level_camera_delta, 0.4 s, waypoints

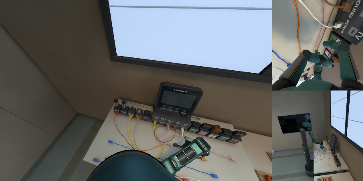R 396 763 187, 44 80 42, 58 -60 55, 38, tips 0 30 106, 23 13 152, -23 13 153. Base. Head -8 45. Camera 848, 0 71 70, 100 0 0

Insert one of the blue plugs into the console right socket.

R547501430500551499499t500500500i500500500m500500499 B500500500
